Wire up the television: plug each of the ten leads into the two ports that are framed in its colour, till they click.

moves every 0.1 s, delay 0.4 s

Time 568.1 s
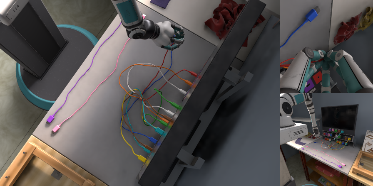C576 R543785381575565508566427481005t500485646i505495643m505506644r494506644l483500645e467647383

R502495499495512497500t500520487i481509484m486481482r516481481l526500483
R502495498496512497500
R502495498496511497500
R502497497495511497500
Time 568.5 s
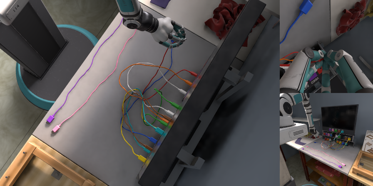C576 R544783380579560490556422474005t500485646i505495643m504506644r494506644l483500645e468647390

R503497497495510497500
R503497497496510498500
R503497496496510498500l525499484
R504497496496510498500
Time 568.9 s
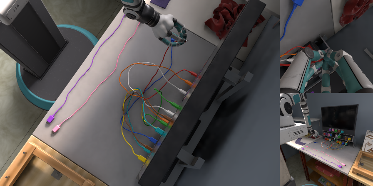C576 R545781379579556473548417471004t500485646i505495643m504505643r494505644l484500644e469648397

R504497495496510498500
R504498495496509499500
R504499494496509499500
R505499492496509499500
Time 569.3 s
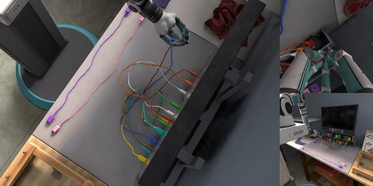C576 R547781377575551458541414470004t500485646i505495643m504505643r494505644l484500644e470651403

R505500490496509499500
R506501489496509499500l525498484
R507503486496509499500
R508504483496508499500
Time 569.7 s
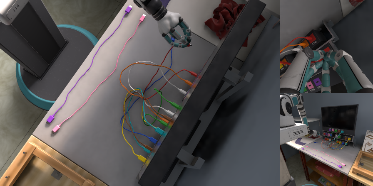C576 R549780374569547445535412469004t500485646i505495643m504505643r494505644l484500644e471656406

R507504482496507500500
R506504484497505500500
R503502491
hold
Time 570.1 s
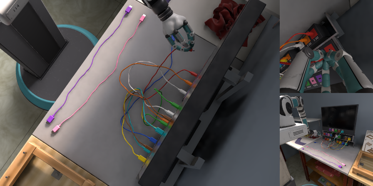C576 R553782369562542434530409471004t500485646i505495643m504505643r494505644l484500644e472663406

hold
Rl526497484
hold
hold
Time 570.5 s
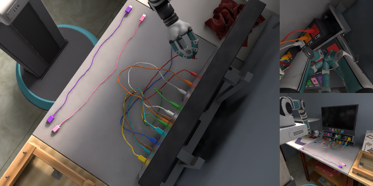C576 R555783363558540429528408472004t500485646i505495643m504505643r494505644l484500644e473667405

R502498497501503501500
R506497496501506502500
R509497495502507502500
R509497495502507502500
R509497494502507502500
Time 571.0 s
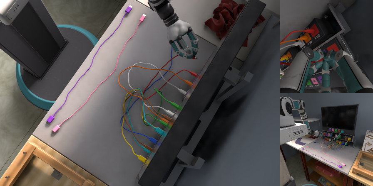C576 R555783363557540428529408472004t500485646i505495643m504505643r494505644l484500644e473667405

R509497494502505502500
R508497495502503502500
R507498495501502501500
R505498495t501520487l526496484
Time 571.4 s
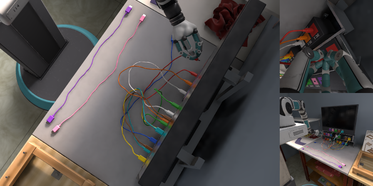C576 R559783361548544424528410466004t500485646i505495643m504505643r494505644l484500644e473670404

R503498496
R503498497
R503499498
Ri481510484r515482482l525503483
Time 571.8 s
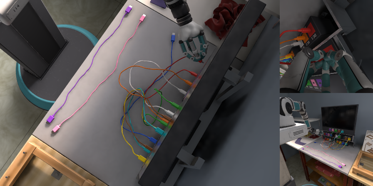C576 R563783359544546423529412463004t500485646i505495643m504505643r494505644l484500644e474672403

hold
R500499498
hold
hold
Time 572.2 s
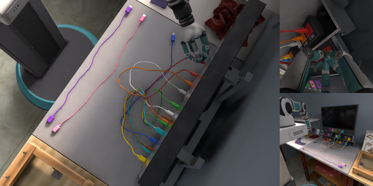C576 R565782358544546423529412463004t500484646i505494643m504505643r494505644l484499645e474673403

hold
hold
hold
R500498497
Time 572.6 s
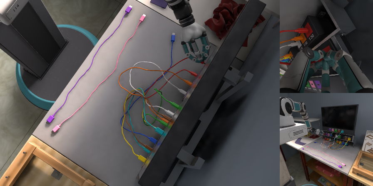C576 R565782358544546423529412463004t500485646i505494643m504505643r494505644l484500644e474673403

hold
R500499498
hold
R500500497
hold
R500499496
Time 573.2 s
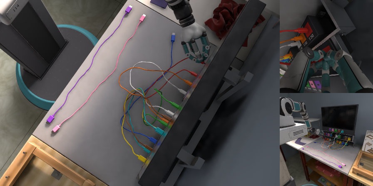C576 R565782358544546423529412463004t500485646i505494643m504505643r494505644l484500644e474673403

R500498496
R500498497
R500498498
R501499498
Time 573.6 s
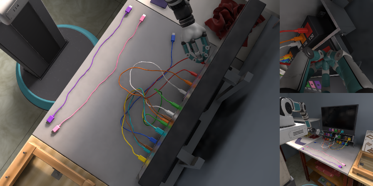C576 R565782358544546423529412463004t500485646i505494643m504505643r494505644l484500644e474673403

R501499497
R500499497
hold
hold
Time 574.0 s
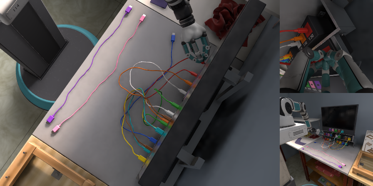C576 R565782358544546423529412463004t500485646i505494643m504505643r494505644l484500644e474673403

hold
R500498497
R501497497
R501499498
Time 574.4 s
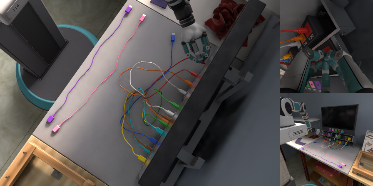C576 R565782358544546423529412463004t500485646i505494643m504505643r494505644l484500644e474673403

R501500498
R501501497
R500501495
R500499495
R500498495
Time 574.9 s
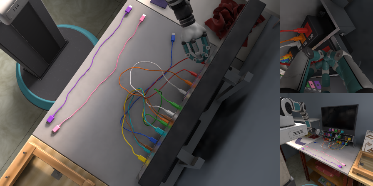C576 R565782358543546423529412463004t500485646i505494643m504505643r494505644l484500644e474674403

R501497497
hold
R501498497
R501499497
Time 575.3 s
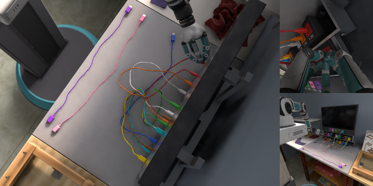C576 R565782358544546423529412463004t500485646i505494643m504505643r494505644l484500644e474673403

hold
hold
R501498497t500519488i482509485m487484484r515483483l523503484
R502497498t500510493i493506493m494493492r508492491l514500491
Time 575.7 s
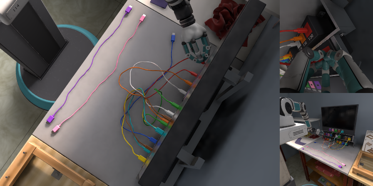C576 R565782358544547423529412463004t500485646i505494643m504505643r494505644l484500644e474673403

R502496498500500500500t500497498i510500501m505508500r497508500l499496499
R502495498t500489501i520497504m511516503r491516503l491494502
R501495499t500489502i520497505m510515504r490516504l490493503
R500495500500499499500t500491502m511517506l491492503
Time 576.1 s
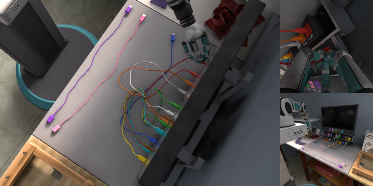C576 R565782358543547423529412463004t500484646i505494642m505505643r494505644l484500644e474673403

R500495500497495496500t500497500m512518507l496496501
R500497499495490493500m513517506l500499500
R499496501494488491500t500501500m513516506
R497496502494487491500t500501500m514516506
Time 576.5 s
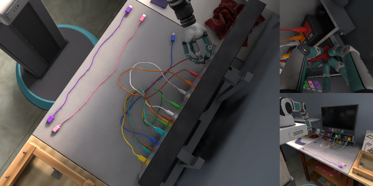C576 R565781358544546423529412463029t500473647i523492646m508513642r485520646l474493646e474672403

R493497504494487491500m513515506
R490498505494488492500m510513505
R489499506496492495500m506508503
R489501505m495494499
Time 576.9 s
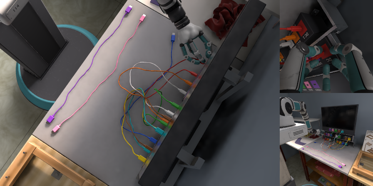C576 R565780359561534428524406475038t500472647i526492647m515521645r484522647l474492647e474671401

R491503502500499499500m492490497
R493506498t500502500i498501500m494492497r501498500l501500500
R494507495t500503500i497501500m495494498r502498500l503501500
R495505495t500501499i498501499m497496498r501498499l502501499
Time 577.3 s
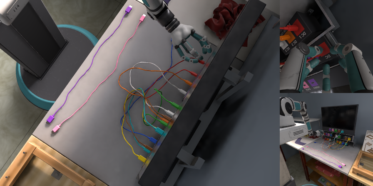C576 R561780361571526434519403483047t500473647i526492647m523532650r484522647l474492646e474671401

R496503497t500505498i493502497m494492497r505493497l508503497
Rt500501500i499500500m499498500r501499500l501500500
Rt500502499i497501499m499498499r502498499l502501499
Rt500505498i493503497m496494497r505494497l507502497
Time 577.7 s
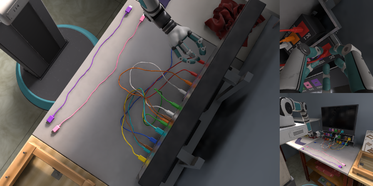C576 R559783360571525435519403483036t500475646i524492646m516522647r485520647l476492646e474673400

Rt500501501i500500501m499499501r500499501l500500501
Rt500503502i498500502m498498502r501498502l502501502
Rt500505502i497501503m497497503l504501503
Rt500504501i497501501m498497501r502497501l503501501
